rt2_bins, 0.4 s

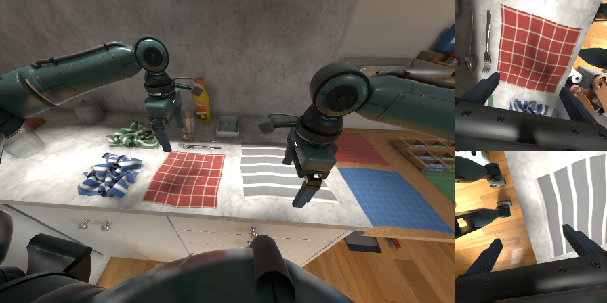R 360 -86 1074, 1 1 -100, 99 11 1, 110. L 442 251 1093, 0 1 -100, -99 -13 0, 109. Base. Head 12 42. Camera 111 17 1361, 73 15 -67, 21 -98 0

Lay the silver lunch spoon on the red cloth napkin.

0 128 128 128 128 128 128 0 165 124 120 128 125 128 126 128 128 128 128 128
